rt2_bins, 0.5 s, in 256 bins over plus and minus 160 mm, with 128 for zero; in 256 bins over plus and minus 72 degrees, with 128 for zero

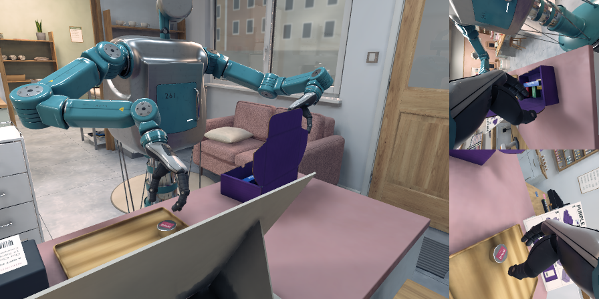R 506 -363 892, 7 -37 -93, 98 18 0, 61, tips 15 8 124, 21 85 126, 4 85 126. L 570 194 978, 44 -37 -82, 68 73 4, 36, tips 15 -21 124, 21 -73 125, 4 -73 125. Base. Camera 1012 -741 1223, -62 72 -31, 76 65 2

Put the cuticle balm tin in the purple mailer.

0 128 128 88 128 128 128 59 128 123 128 128 133 128 128 133 128 128 128 128 128 128 128 158 128 128 128 128 128 128 128 128 128 128 128 128
